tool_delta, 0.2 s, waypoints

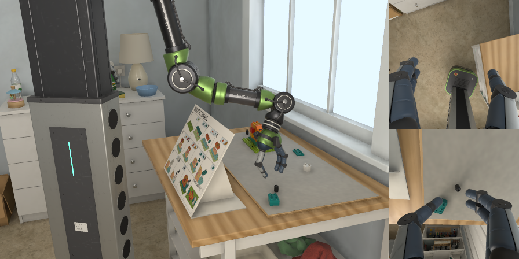R 249 543 1207, 12 99 0, 86 -10 50, 43, tips 0 -31 146, 12 30 146, -12 29 147. L -449 302 1764, -5 98 20, 100 6 -6, 126, tips 0 75 145, 12 -74 147, -12 -74 147. Base. Camera 634, -1 30 95, 100 4 0

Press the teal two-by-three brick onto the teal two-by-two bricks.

R449460510503499551499t500501500i500500500m500500500 L500500500 B500500500
